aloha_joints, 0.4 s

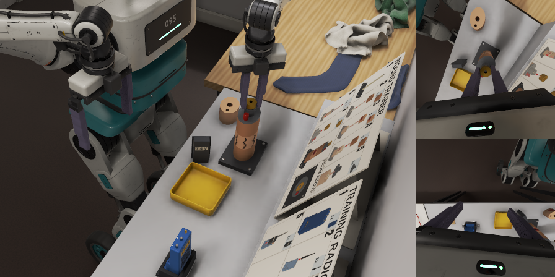R joints 29 128 1 123 137 -97 26, 246 -366 270, 0 0 -100, 0 100 0, 128. L joints 108 5 -84 79 -74 101 -149, 432 -32 204, 0 0 -100, 71 70 0, 29. Torso joints 327. Base. Camera 855 -932 1071, -36 60 -72, 83 56 5
[1.886, 0.089, -1.461, 1.380, -1.284, 1.761, -2.597, 0.23, 0.509, 2.237, 0.015, 2.153, 2.388, -1.689, 0.460, 1.00, 0.327, 0.000, 0.000, 0.000]

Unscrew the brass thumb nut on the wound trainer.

[1.920, 0.092, -1.506, 1.379, -1.245, 1.728, -1.959, 0.00, 0.509, 2.237, 0.015, 2.154, 2.388, -1.689, 0.460, 1.00, 0.327, 0.000, 0.000, 0.000]
